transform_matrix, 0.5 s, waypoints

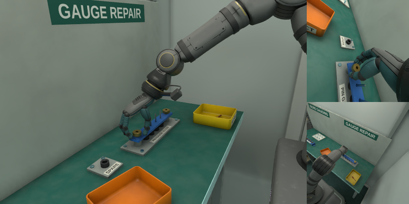R 523 110 850, 0 -2 -100, 72 69 -2, 30, tips 13 18 105, 20 60 105, 5 61 106. Base. Camera 199 552 1142, 48 -80 -35, -86 -51 -3
matrix: -0.691 0.723 -0.003 0.523 0.723 0.690 -0.023 0.110 -0.014 -0.018 -1.000 0.850; gripper: 0.030; thumb: 0.013 0.018 0.105; index: 0.020 0.060 0.105; middle: 0.005 0.061 0.106
base: 0.000 0.000 0.000

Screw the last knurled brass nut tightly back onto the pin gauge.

matrix: -0.941 -0.337 -0.002 0.525 -0.337 0.941 -0.002 0.109 0.003 -0.001 -1.000 0.853; gripper: 0.031
